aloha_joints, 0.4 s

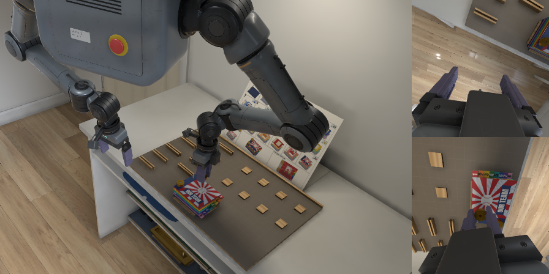R joints 7 46 -64 111 -53 -59 -141, 191 -188 105, 1 0 -100, -98 17 -1, 26. L joints 24 38 -114 124 12 -82 85, 93 84 165, 17 -3 -99, -22 -98 -1, 94. Torso joints 718. Base. Camera -803 -502 1053, 76 24 -60, 36 -93 8
[0.418, 0.661, -1.988, 2.167, 0.204, -1.435, 1.477, 1.00, 0.123, 0.800, -1.115, 1.930, -0.933, -1.026, -2.453, 0.27, 0.718, 0.000, 0.000, 0.000]

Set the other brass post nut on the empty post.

[0.417, 0.661, -1.987, 2.167, 0.203, -1.433, 1.476, 1.00, 0.272, 0.686, -1.209, 1.827, -1.044, -1.002, -2.738, 0.00, 0.718, 0.000, 0.000, 0.000]
